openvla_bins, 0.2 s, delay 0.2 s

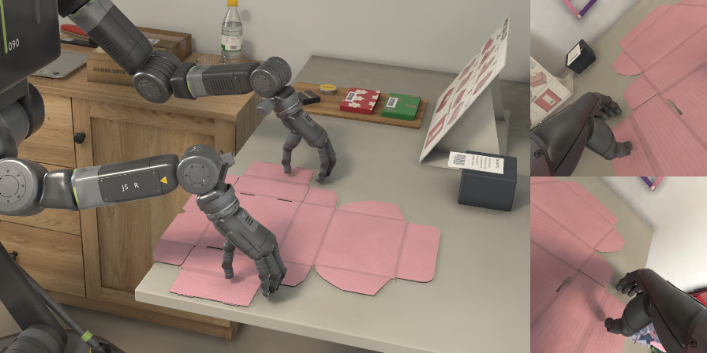R -28 175 1439, -12 87 47, 96 23 -17, 57, tips 15 12 124, 21 83 126, 4 85 125, -12 85 122, -27 87 109. L 85 -11 1813, -12 87 48, -96 -23 18, 57, tips 15 -12 124, 21 -83 126, 4 -85 125, -12 -85 122, -27 -87 109. Base. Camera 1680, 4 -89 -46

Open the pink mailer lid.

128 127 128 128 128 128 158 128 128 128 128 128 128 128 128 128 128 128 128 128 128 128 128 127 127 128 128 128 161 128 128 128 128 128 128 128 128 128 128 128 128 128 128 128 128 128 128
